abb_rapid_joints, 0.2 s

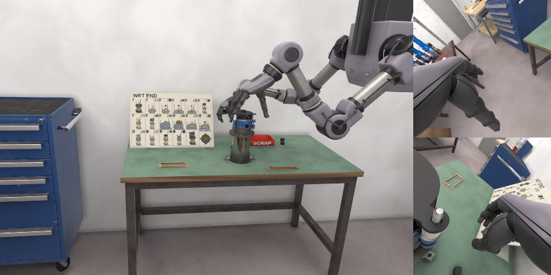R joints 16 34 86 38 -65 -8, 554 -483 193, 0 0 -100, 100 9 0, 36, tips 15 21 125, 23 72 126, 5 72 125, -11 40 66, -27 38 60. L joints 39 3 105 3 -107 1, 590 285 412, 0 0 -100, -100 0 0, 96, tips 15 12 123, 26 -105 124, 5 -106 125, -16 -106 122, -40 -102 103. Torso joints 518. Base. Camera 804 1305 653, -7 -95 -30, -100 7 4
T_ROB_R: MoveAbsJ [15.8,33.8,85.6,38.1,-65.4,-8.1], vmax, fine, tool0;
T_ROB_R: g_MoveTo 36.1;
T_ROB_R: Set_thumb [14.8,21.0,124.6];
T_ROB_R: Set_index [22.7,72.1,125.6];
T_ROB_R: Set_middle [5.0,72.2,125.1];
T_ROB_R: Set_ring [-11.3,39.9,65.7];
T_ROB_R: Set_little [-27.1,37.7,59.8];
T_ROB_L: MoveAbsJ [39.2,2.9,105.3,3.1,-107.5,0.9], vmax, fine, tool0;
T_ROB_L: g_MoveTo 96.0;
T_ROB_L: Set_thumb [15.0,12.0,123.1];
T_ROB_L: Set_index [25.9,-105.5,124.4];
T_ROB_L: Set_middle [5.0,-106.2,125.3];
T_ROB_L: Set_ring [-16.1,-106.3,121.7];
T_ROB_L: Set_little [-39.7,-102.0,103.2];
Set_torso [518.1];
Set_base [0.0,0.0,0.0];

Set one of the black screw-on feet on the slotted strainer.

T_ROB_R: MoveAbsJ [10.5,36.7,82.2,42.9,-57.6,-11.6], vmax, fine, tool0;
T_ROB_R: g_MoveTo 36.2;
T_ROB_R: Set_thumb [14.9,21.0,124.6];
T_ROB_R: Set_index [22.5,71.8,125.6];
T_ROB_R: Set_middle [5.0,72.8,125.9];
T_ROB_R: Set_ring [-11.5,40.0,65.4];
T_ROB_R: Set_little [-27.1,37.8,59.8];
T_ROB_L: MoveAbsJ [39.2,2.9,105.3,3.0,-107.5,0.8], vmax, fine, tool0;
T_ROB_L: Set_index [25.9,-105.4,124.4];
Set_base [0.0,0.1,0.0];
